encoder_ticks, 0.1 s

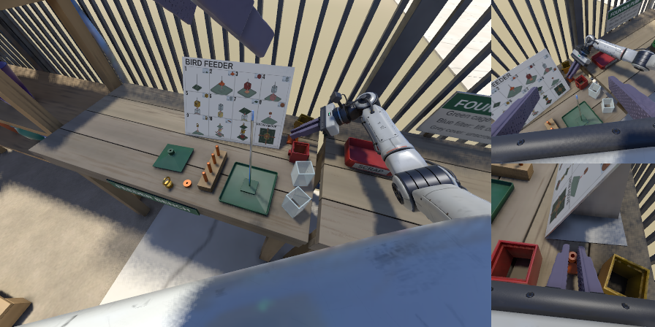R joints 40 35 -12 53 -99 81 -78, 607 -323 43, 34 66 -67, 89 -46 0, 15. L joints 89 19 -35 118 -97 97 33, 387 -34 482, 40 -68 -61, -87 -50 -1, 128. Torso joints 402. Base. Head -12 54. Camera 142 -16 541, 58 -12 -81, -21 -98 0
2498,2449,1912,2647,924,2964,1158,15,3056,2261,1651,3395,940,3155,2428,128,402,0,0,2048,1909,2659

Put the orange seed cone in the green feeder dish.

2498,2458,1912,2671,927,2972,1179,0,3056,2261,1651,3395,940,3155,2428,128,402,0,0,2048,1909,2659
